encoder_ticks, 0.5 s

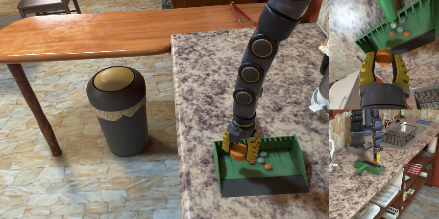R joints -14 14 1 29 -5 6 98, 356 83 82, 1 0 -100, -99 -17 -1, 36. Camera 124 507 635, 55 -50 -67, -72 -69 -8
1891,2213,2060,2380,1987,2122,3159,36

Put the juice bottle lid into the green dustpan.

1900,2247,2055,2374,1992,2095,3150,30
